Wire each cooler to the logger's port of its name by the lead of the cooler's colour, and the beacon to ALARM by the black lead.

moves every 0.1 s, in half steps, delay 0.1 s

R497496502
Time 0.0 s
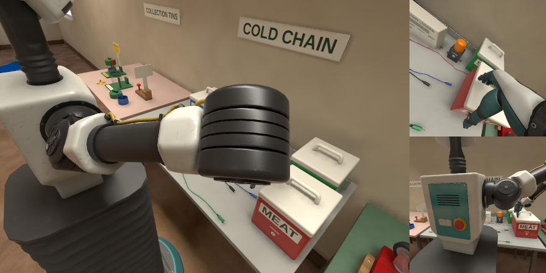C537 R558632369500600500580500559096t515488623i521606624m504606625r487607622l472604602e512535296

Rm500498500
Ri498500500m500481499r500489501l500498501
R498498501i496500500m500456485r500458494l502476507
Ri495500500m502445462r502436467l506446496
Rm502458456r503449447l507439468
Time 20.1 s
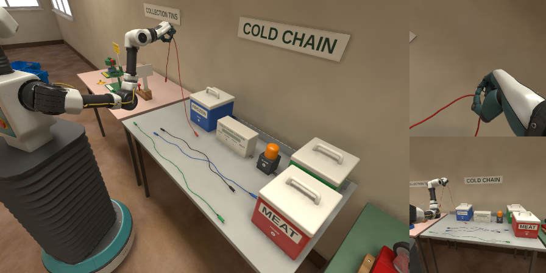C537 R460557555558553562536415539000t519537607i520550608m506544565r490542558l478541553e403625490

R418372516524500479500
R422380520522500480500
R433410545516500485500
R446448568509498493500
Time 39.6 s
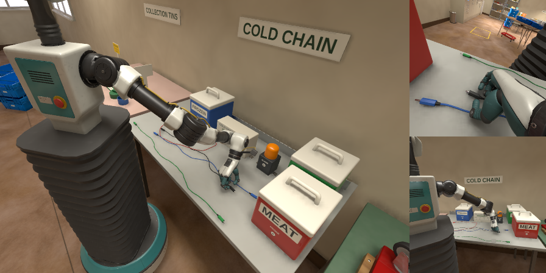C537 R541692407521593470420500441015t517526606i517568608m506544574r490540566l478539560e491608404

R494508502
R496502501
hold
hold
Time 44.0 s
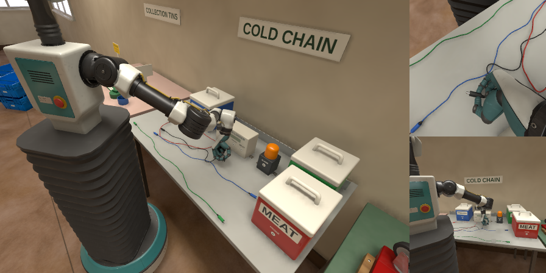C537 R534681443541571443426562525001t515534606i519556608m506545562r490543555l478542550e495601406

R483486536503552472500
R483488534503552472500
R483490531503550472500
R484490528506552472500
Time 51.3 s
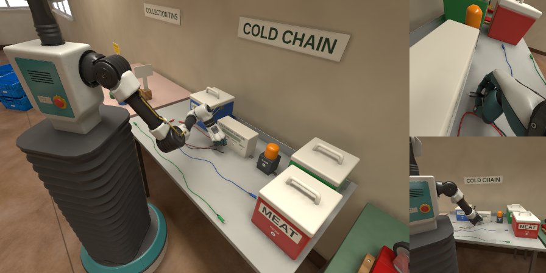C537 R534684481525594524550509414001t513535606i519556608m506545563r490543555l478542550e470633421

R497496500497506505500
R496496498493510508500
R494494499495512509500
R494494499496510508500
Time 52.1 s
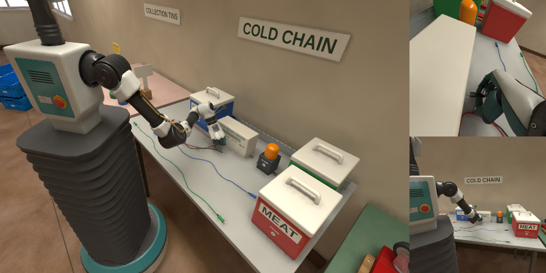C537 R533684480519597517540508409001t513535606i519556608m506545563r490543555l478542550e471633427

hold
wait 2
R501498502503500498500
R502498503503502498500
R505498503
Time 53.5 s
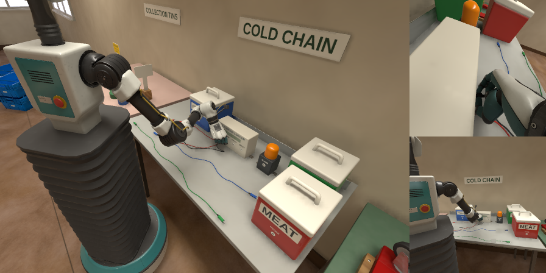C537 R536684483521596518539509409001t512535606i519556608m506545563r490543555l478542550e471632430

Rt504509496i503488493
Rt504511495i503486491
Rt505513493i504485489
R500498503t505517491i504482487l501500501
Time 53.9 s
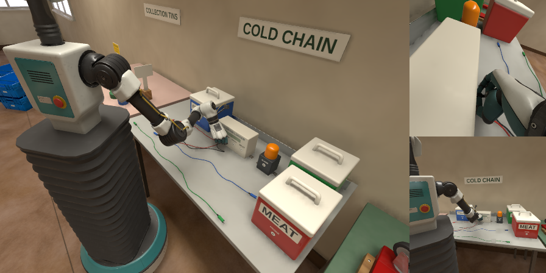C537 R536684483521596518539509409001t512535606i519556608m506545563r490543555l478542550e471632430

R501498507500508500500t506519488i505480484
R503496510498516501500
R504494512498516501500t506519489
R506496511
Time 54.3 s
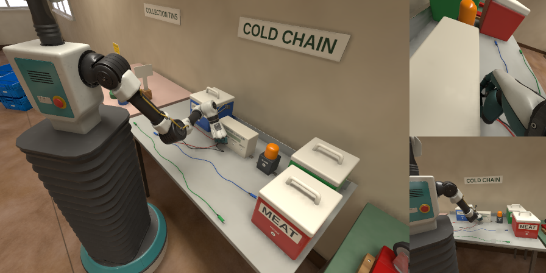C537 R536684483521596516533509406000t512535605i519556608m506545563r490543556l478542551e471632433

R509496511
R511496511
R513496513
R511496511
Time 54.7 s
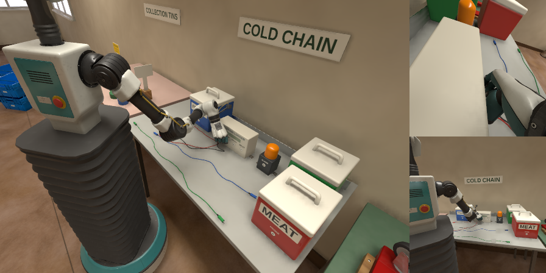C537 R537684484521596515531508405000t511536605i519556608m506545563r490543556l478542551e471632437

R509494511
hold
hold
R502496506
R497496500
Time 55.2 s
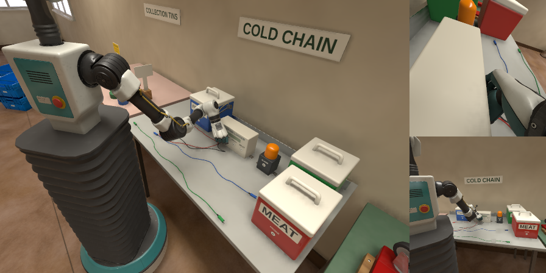C537 R538685484521596515531508405000t511536605i519556608m506545563r490543556l478542551e471631438

R495498497
R495498497
hold
Rt507516491i504481486
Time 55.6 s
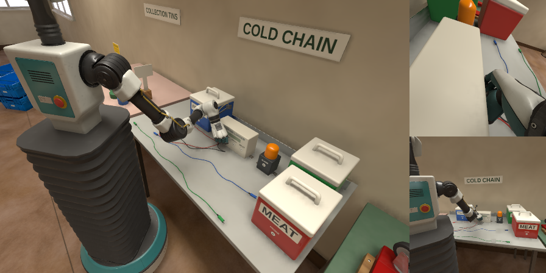C537 R538685484522596516531509405000t511536605i519555607m506545563r490543556l478542551e471632436

R496496498500502500500t506512495i503485490m500500499r500501499l500500499
Rt506511495
Rt506514493i503484488
Rt505511494i502487491r500500501
R497498500t502504498i501495497r500500501
R500498500t500499500i500501500r500499500
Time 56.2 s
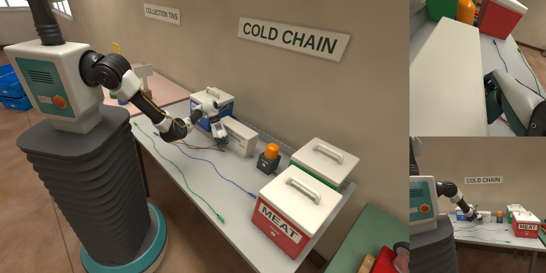C537 R537685484522596516530509405000t512535606i520555608m506545562r490544555l478542550e471632436

Rt499497500i499503500r500500499
R497496500t500494500i499505500
R493490495t502489502i498512500m500499505r500500503l500499503
R487482490t504491502i498512500m500499506r500498504l501497504
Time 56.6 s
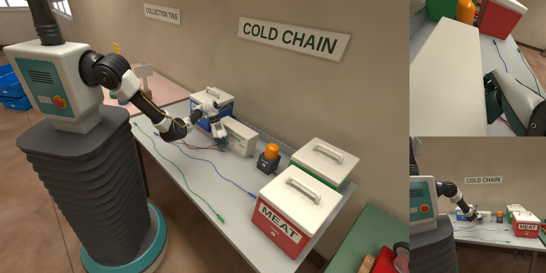C537 R537684484522596516530509405007t512531606i519560608m506545562r490543555l478542550e471632436

R478474482t504497500i498506500m500499506r500498507l500499505
R470470475i499501500m500500506r500499503l500499503
R465470472t502502499m500500506r500497504l500500502
R465472472i500499500m500500505r500498503l500501503
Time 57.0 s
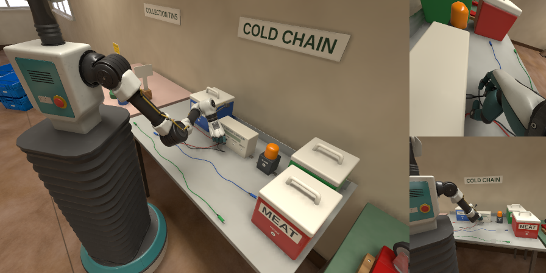C537 R532680480522596516530509405016t516525606i517568608m506544570r490541561l478540555e472632429

R474480477l500501503
R485488487r500500502l501500502
R492492496r500501502l501499502
hold
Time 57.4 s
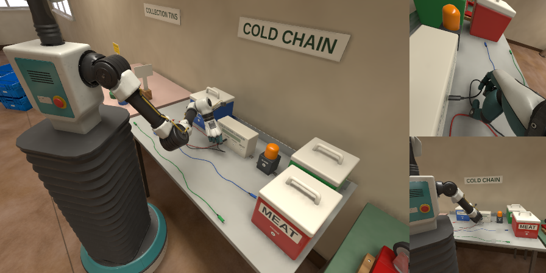C537 R528676476522596516530509405014t517526606i517568608m506544574r490539564l478540558e474630421

hold
hold
R506488472497492487500
R511478443493484472500
R506466429494476464500
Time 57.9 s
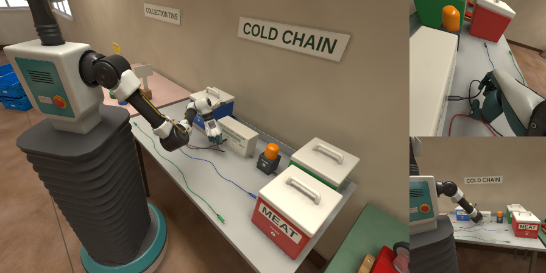C537 R528676474525596515532507406014t517526606i517568608m506544574r490540566l479539559e474629418

R495460432496470465500
R482460448497466470500
R473466465498468478500
R480480485499480488500
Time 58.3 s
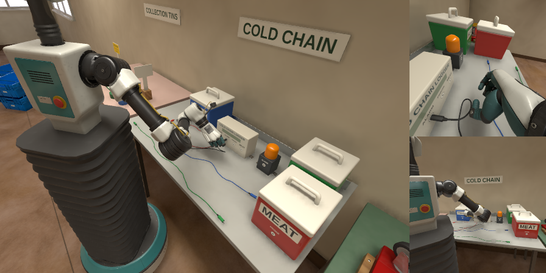C537 R529668460544588519551493414014t517526606i517568608m506544574r490540566l479539559e478619396

R492492499
R498498504
hold
hold
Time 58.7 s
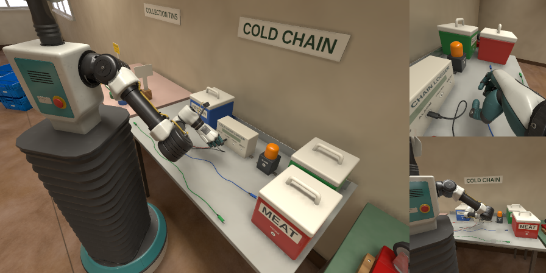C537 R526666458546586523558490419014t517526606i517568608m506544574r490540566l479539559e479615390

hold
B500499496
B499495485
B499490469
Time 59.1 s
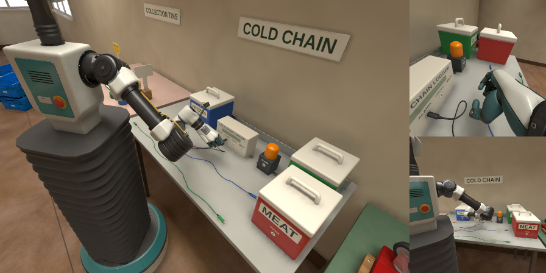C537 R526666458547586522558490419014t517526606i517568608m506544574r490540566l479539559e479614390

B498486453
B498483441
B497480434
B497479431
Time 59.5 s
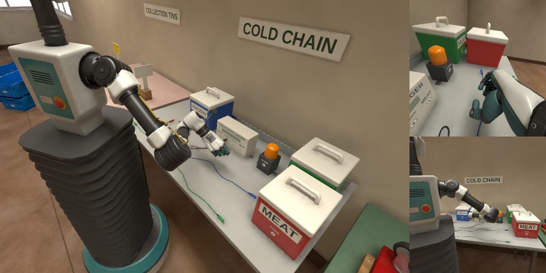C537 R534666437549586516547490412014t517526606i517568608m506544574r490540566l479539559e478614376

B496480431
B497482437
B498485448
B498488461
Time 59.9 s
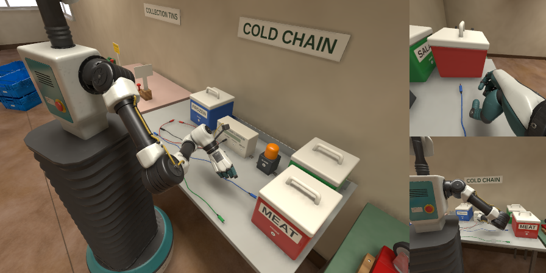C537 R540666402551586506528490405014t517526606i517568608m506544574r490540566l479539559e473614353

B499493476
hold
hold
hold
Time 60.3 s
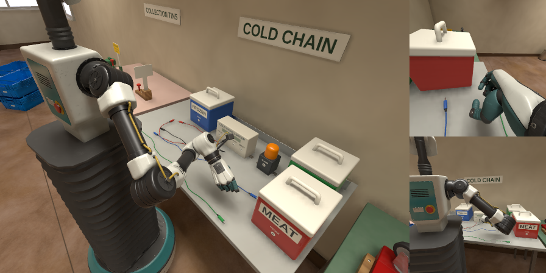C537 R540666387552586502521490403014t517526606i517568608m506544574r490540566l479539559e469615345

hold
hold
hold
hold
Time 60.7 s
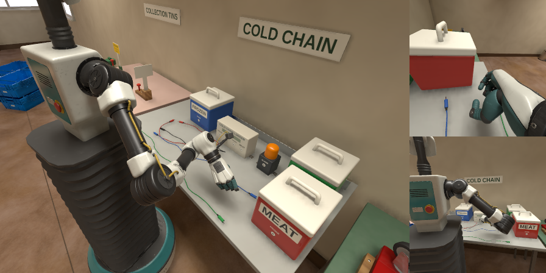C537 R539666388552586502521490403014t517526606i517568608m506544574r490540566l479539559e469614345

hold
hold
R526506497500514497500
R557518491502528496500
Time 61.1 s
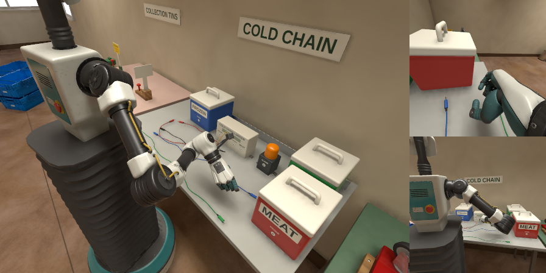C537 R540666388552586502521490403014t517526606i517568608m506544574r490540566l479539559e469614345

R574530490503538498500
R574536498506542501500
R561542513509542505500
R548544529510540510500
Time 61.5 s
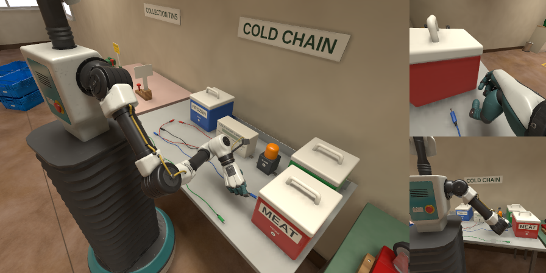C537 R553672385552585491496492400014t517526606i517568608m506544574r490540566l479539559e473625360

R532540541510534513500
R517532548510528515500
R507526548508520514500
R504516540507514509500
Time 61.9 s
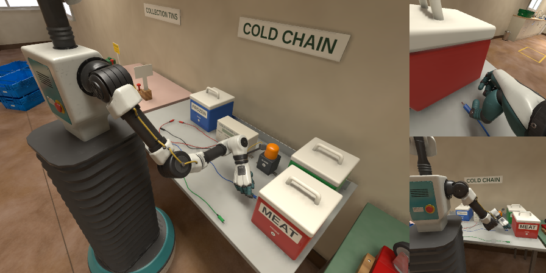C537 R561681392541590486471498404014t517526606i517568608m506544574r490540566l479539559e479631385

R499508524505506506500
R499500508
hold
hold
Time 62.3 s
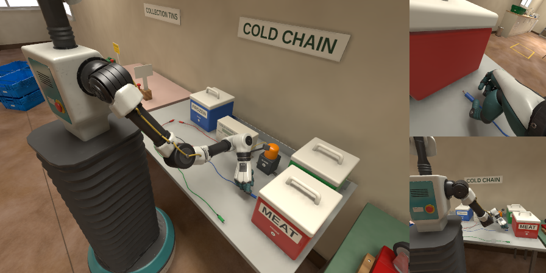C537 R561684398535593487465500406014t517526606i517568608m506544574r490540566l479539559e482631394

hold
hold
R496496501
hold
R497496500
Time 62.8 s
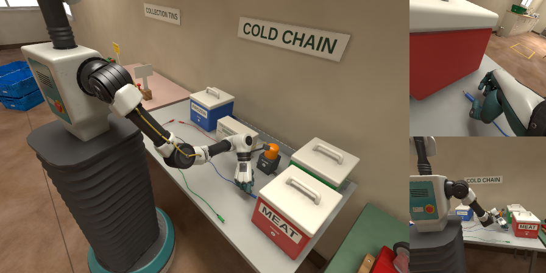C537 R561684398535593487465500406014t517526606i517568608m506544574r490540566l479539559e481631394

hold
hold
R503514495
R510532490
R513538490
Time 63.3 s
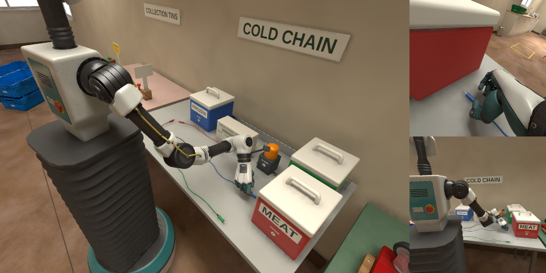C537 R562687397535593487465500406014t517526606i517568608m506544574r490540566l479539559e482631394

R513532490
R505524493
R499518498
R497512500
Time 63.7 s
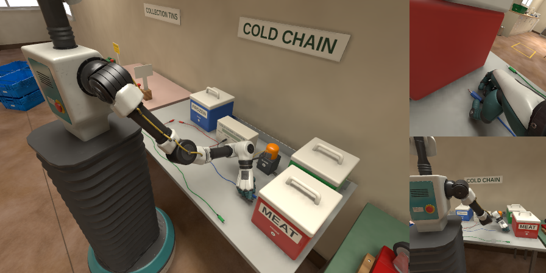C537 R564694395535593487465500406014t517526606i517568608m506544574r490540566l479539559e483630399

R497506500
R497502500
hold
hold
R498498501t500505500i500495500
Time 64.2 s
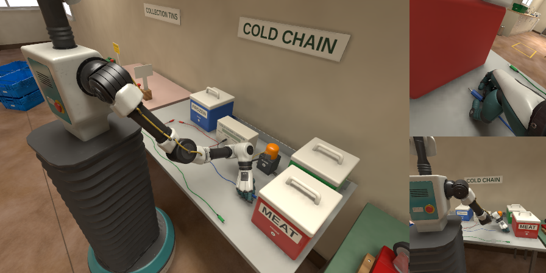C537 R564695395535593487465500406014t517526606i517567608m506544574r490540566l479539559e483630400

R500496503
R499496506
Ri501495500
R498496504i501495500
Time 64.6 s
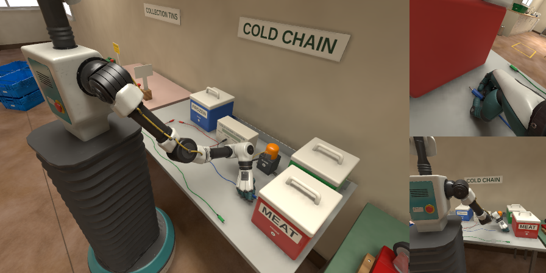C537 R565695396535593487465500406007t517531606i518563608m506544574r490540566l479539559e483630401

Rt500501500i501495500
Rt500503500i500495500
Rt500503499i500496498
Rt501513493i502488492m500500498r500501498l500500498
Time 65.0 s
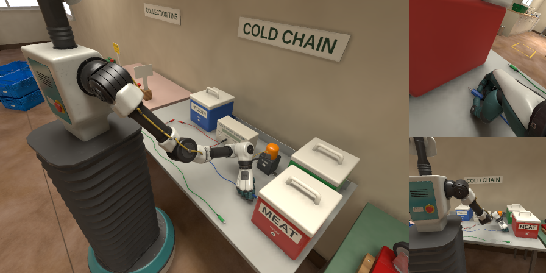C537 R565695396535593487465500406004t517532606i518558608m506544574r490540566l479539559e483630402

Rt503521487i505481485m500500497r500500497
R498494501t504523485i505479484m500500497l501500497
R498492501t504523487i505478485m500500497r500500497
R497488500t504519490i504481488m500500497r500500497l501501498
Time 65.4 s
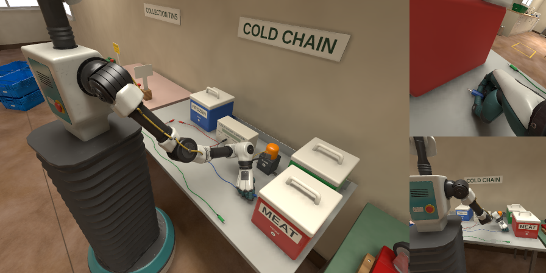C537 R565695397535593487465500406000t517535604i519556606m507544571r491540563l479539557e483630402

R499484498t503515493i503485491m500500497l500500498
R499478498t503511495i502488493m500500497r500500497l500500498
R497472500t503510495i502489494m500500497l500500498
R496468501m500500497r499500497l500501498
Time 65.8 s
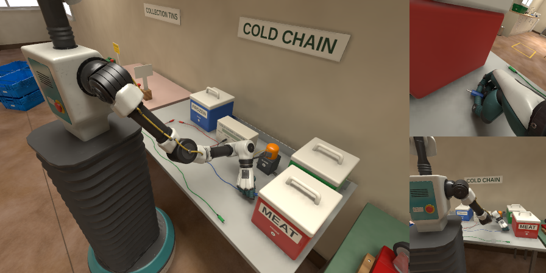C537 R565692396535593487465500406000t516535605i521556608m507544567r491540560l479540554e483630400

R496470501
R497478500m500500497r500501498l500501498
R499486498
hold
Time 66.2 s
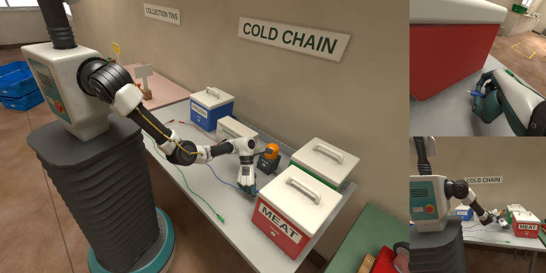C537 R565688396535593487465500406000t516535606i522556608m507544564r490541557l478541552e483630397

Ri499489493m500501499r499501499l500501499
hold
hold
R487482523501490502500t504509495i499490494r500502499
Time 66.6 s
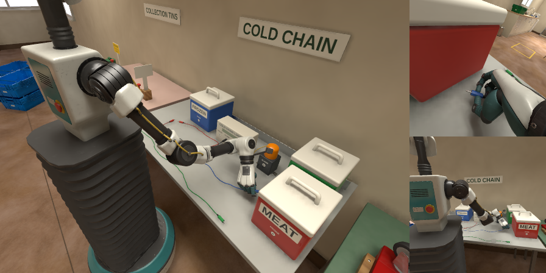C537 R565687396535593487465500406000t516535606i521556608m507545562r490542556l478542551e483630397

R477470549502478506500
R462482575503468510500t504508496i500491495
R452504591504462512500t503509496
R444516600504456512500t502510495i502490494
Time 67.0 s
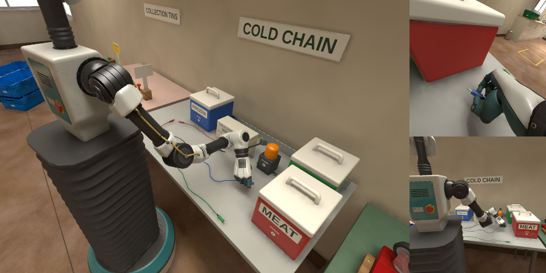C537 R559685408532595495482500402001t519535606i519557608m507545562r490543555l478542551e480632396

R442512598503456510500
R437506595503458510500
R435500592505458509500t501509495
R431492590505458509500
